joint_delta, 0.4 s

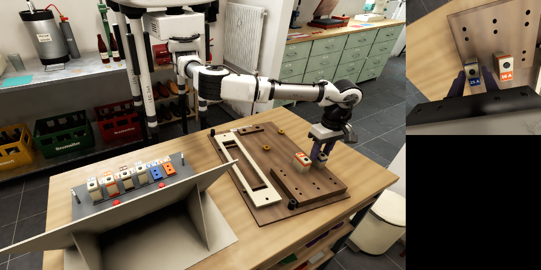R joints 19 97 -94 74 98 -88 67, 826 192 86, 0 1 -100, -22 -97 0, 38. Torso joints 654. Base. Camera 1094 -418 579, -69 41 -60, 51 86 -1

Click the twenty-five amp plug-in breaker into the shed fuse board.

R500495498501495504501462 B500500500
